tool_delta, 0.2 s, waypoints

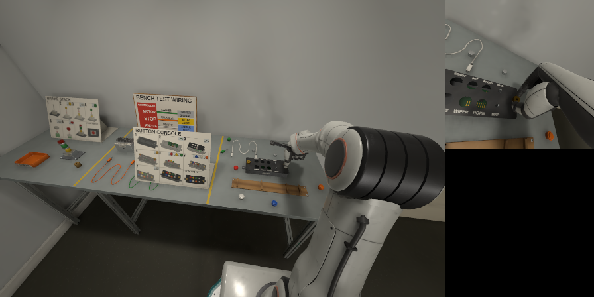R 363 644 612, 1 100 0, 46 -1 89, 6, tips 22 48 177, 22 86 178, 10 63 89, -14 60 80, -31 59 72. Base. Head 8 41. Camera 1578, 0 66 75, 100 0 0

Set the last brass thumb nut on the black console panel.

R500500504500500500494t501509498i501491498m500500500r500500500l501500500 B500500500 E499500
